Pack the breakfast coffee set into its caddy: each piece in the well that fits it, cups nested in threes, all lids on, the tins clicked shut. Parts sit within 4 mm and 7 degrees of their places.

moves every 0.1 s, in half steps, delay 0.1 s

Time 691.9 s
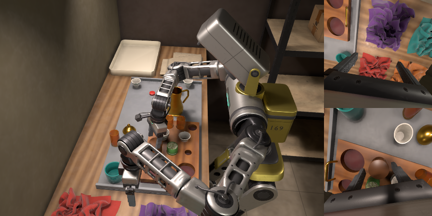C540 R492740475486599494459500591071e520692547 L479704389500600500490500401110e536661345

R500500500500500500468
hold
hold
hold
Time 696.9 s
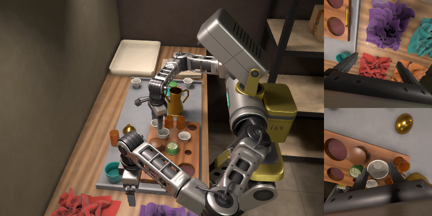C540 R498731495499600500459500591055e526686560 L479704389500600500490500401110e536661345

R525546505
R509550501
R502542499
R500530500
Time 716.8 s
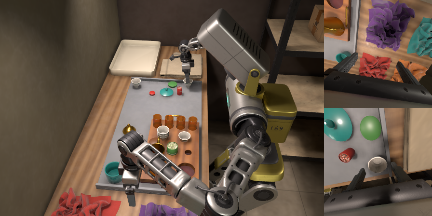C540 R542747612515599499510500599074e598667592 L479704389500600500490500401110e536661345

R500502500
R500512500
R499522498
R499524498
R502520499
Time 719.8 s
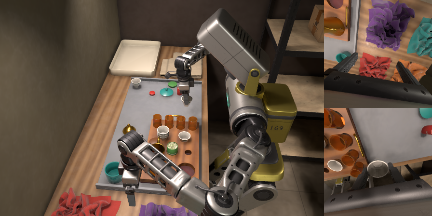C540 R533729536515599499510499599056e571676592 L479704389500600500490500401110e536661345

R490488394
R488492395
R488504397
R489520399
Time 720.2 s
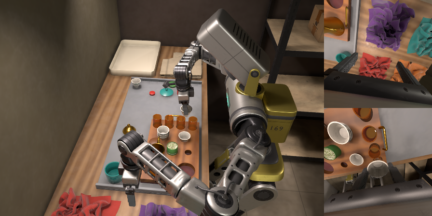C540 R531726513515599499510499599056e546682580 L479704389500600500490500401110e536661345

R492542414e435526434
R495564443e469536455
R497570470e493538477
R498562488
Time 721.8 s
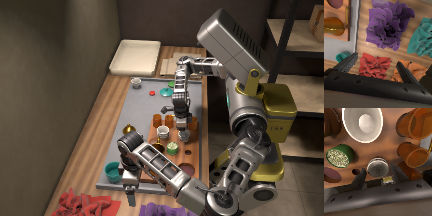C540 R529747493515599498510500599068e533695565 L479704389500600500490500401110e536661345

R500454519
R498446547501500502500
R498454574501500504478
R500472594501500504500
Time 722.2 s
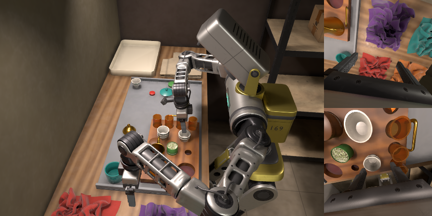C540 R528736500513599498510500599068e535689569 L479704389500600500490500401110e536661345

R499486603501500504500
R498496606501500504500
R499502605501500504500
R500506607501500504500
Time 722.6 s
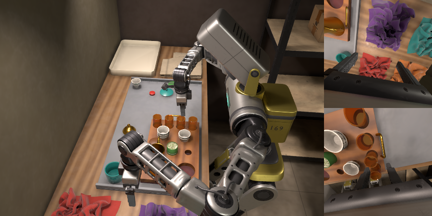C540 R528734523510599499511500599046e554682585 L479704389500600500490500401110e536661345

R498508608501500504500
R498508608502500506500
R498510608502500506500
R498510606501500504500
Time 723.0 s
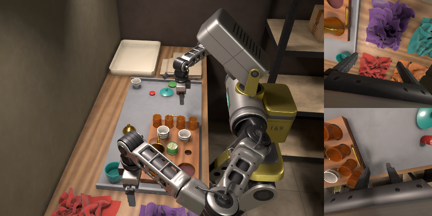C540 R528736547507600499511500599046e577675593 L479704389500600500490500401110e536661345

R499510605501500504500
R499512605502500506500
R499514605
R498518606501500504500
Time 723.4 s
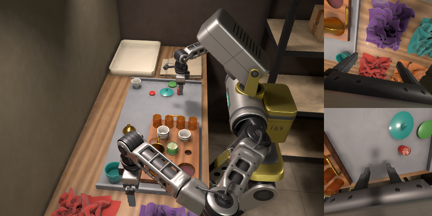C540 R528738570503600499511500599046e592670593 L479704389500600500490500401110e536661345

R499524597502500506500
R499530582
R498530559
R500530534501498502500
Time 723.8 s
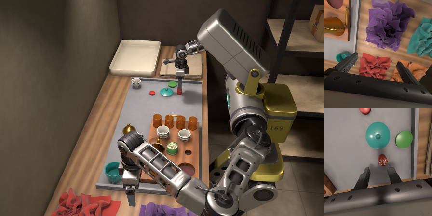C540 R528744590501600500511500599046e596667593 L479704389500600500490500401110e536661345

R500520515
R499508504
hold
hold
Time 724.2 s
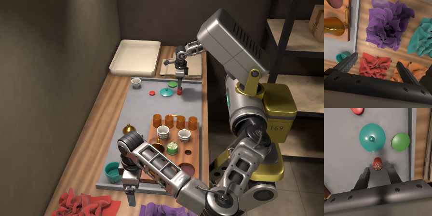C540 R527747593500600500510500599046e595668593 L479704389500600500490500401110e536661345

hold
R499518498
R501534497
R502536499
R500528500
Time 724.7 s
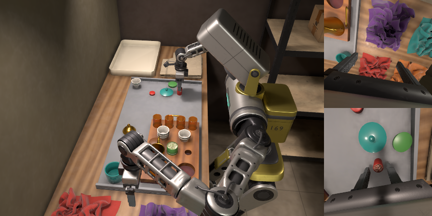C540 R527751593500600500510500599046e594669593 L479704389500600500490500401110e536661345

R500516500
hold
R500500500
R500500500500502500474
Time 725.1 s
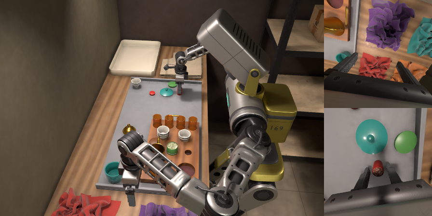C540 R528755593500600500510500599046e593670593 L479704389500600500490500401110e536661345

hold
hold
hold
R500496500
R499480496
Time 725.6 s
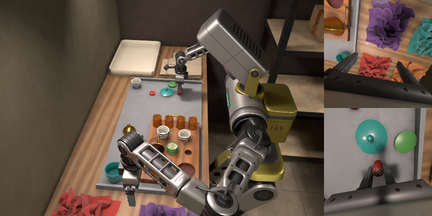C540 R528755593500600500511500599028e593670593 L479704389500600500490500401110e536661345

R497460490
R488442470
R480432443
R476440424
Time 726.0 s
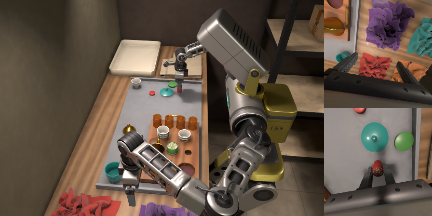C540 R526747590500600500511500599028e594668593 L479704389500600500490500401110e536661345

R474454412
R476468403
R479476400
R481480399e441520500
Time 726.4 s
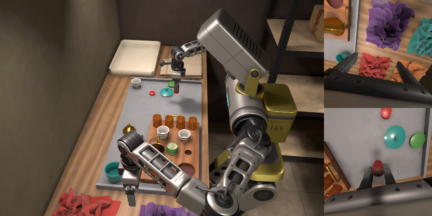C540 R521736571500600501511499599028e589671593 L479704389500600500490500401110e536661345

R485484398e434514498
R488486397e428518491
R492486395e422524485
R498488394e418522480
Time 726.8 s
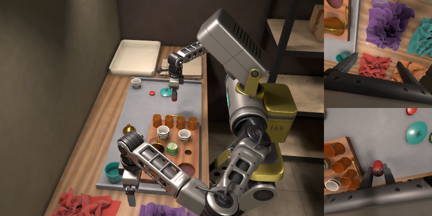C540 R517732548500600501511499599028e574675592 L479704389500600500490500401110e536661345

R501490395e414518473
R505488396
R509488395
R513488395
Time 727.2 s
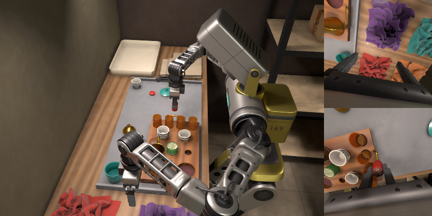C540 R518730525500600501511499599028e555680586 L479704389500600500490500401110e536661345

R518488396
R522490397
R524496398
R529506399
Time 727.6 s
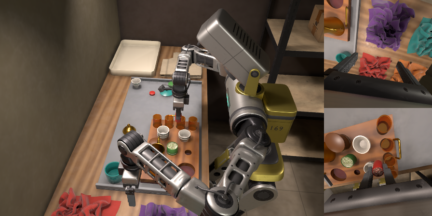C540 R521727502500600501511499599028e534683571 L479704389500600500490500401110e536661345

R532516402e438516404
R533534410e453520412
R532550421e470532417
R524562442
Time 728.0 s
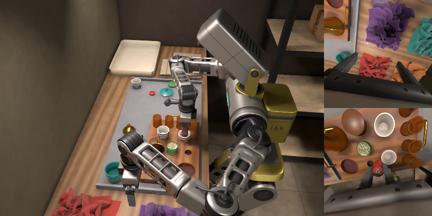C540 R528731480500600501511499599028e520687551 L479704389500600500490500401110e536661345

R513566469
R505554488
R501536497
R500518500
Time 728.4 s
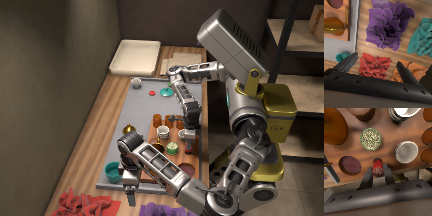C540 R532744472500600500511500599028e520695542 L479704389500600500490500401110e536661345

hold
hold
hold
R500512500
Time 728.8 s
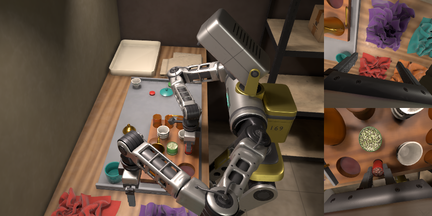C540 R532747472500600500511500599028e520696542 L479704389500600500490500401110e536661345

R500526500
R500530500
R500524500
R500512500
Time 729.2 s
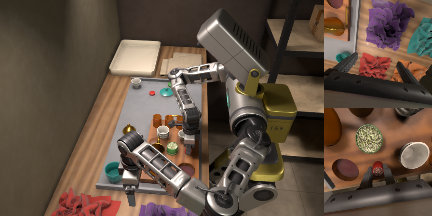C540 R532752472500600500511500599028e521698543 L479704389500600500490500401110e536661345

hold
R500500500
hold
R500500500500498500512
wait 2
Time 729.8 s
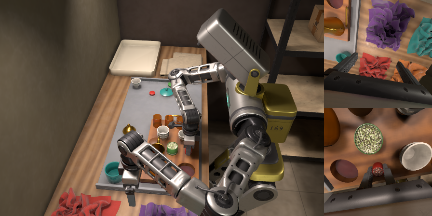C540 R532753472500600500511500599030e521699543 L479704389500600500490500401110e536661345

hold
R500496500
R500480500
R500460500
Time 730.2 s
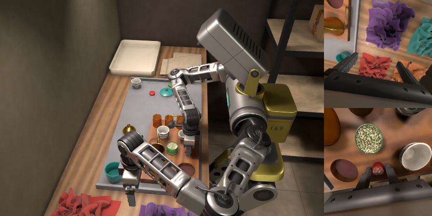C540 R532752472500600500510500599040e521699543 L479704389500600500490500401110e536661345

R496432499
R489410497501498502500
R472406492499492504500e475426487
R453414483500486508540e474410483
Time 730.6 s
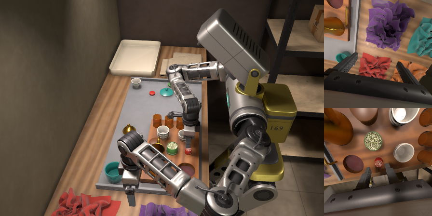C540 R530736471499600500509500600040e518692542 L479704389500600500490500401110e536661345

R430428476501482510540
R416446472500478513538
R406464469498474515500
R399476467498472515500
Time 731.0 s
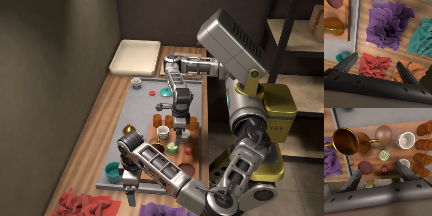C540 R514721466490600499494500600095e514677538 L479704389500600500490500401110e536661345

R397486465497472516500
R395494466497472518500
R394500464495474518500
R396504463495472516500
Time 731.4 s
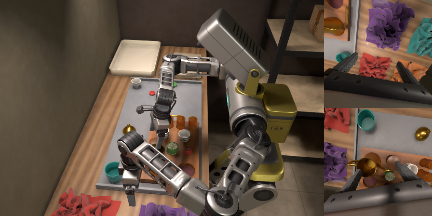C540 R491718458479598494473500596095e513673533 L479704389500600500490500401110e536661345

R396508463495472516500
R398514463493472517500
R401526464490474516500
R405538465492474513500
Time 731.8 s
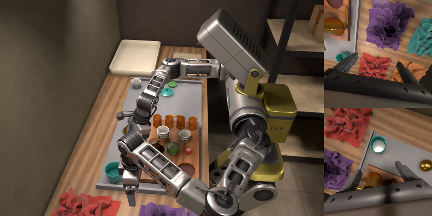C540 R468720450471594485453500588095e512674526 L479704389500600500490500401110e536661345

R416554468492476513500
R429570474493480511500
R450578482494488508500
R472576490495494506500
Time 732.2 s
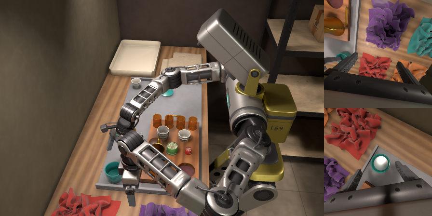C540 R451732444467591475439500579095e512680516 L479704389500600500490500401110e536661345

R488558495499496503500
R497538497
R499520498
hold
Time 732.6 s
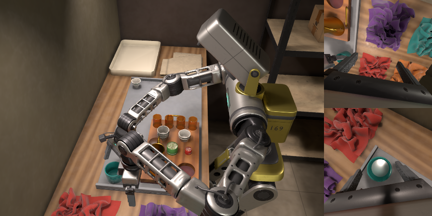C540 R448743443467590473437500578095e513687512 L479704389500600500490500401110e536661345

hold
hold
R501512502
R501524502
R500534500
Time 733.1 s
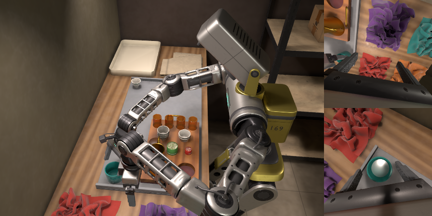C540 R448745443466590473437500578095e514688512 L479704389500600500490500401110e536661345

R500536500
R500528500
R500520500
hold
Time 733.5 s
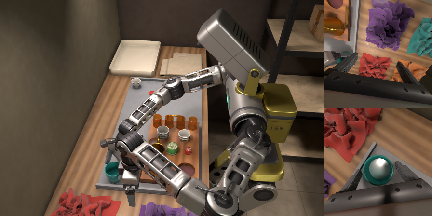C540 R448752443466590473437500578095e515691510 L479704389500600500490500401110e536661345

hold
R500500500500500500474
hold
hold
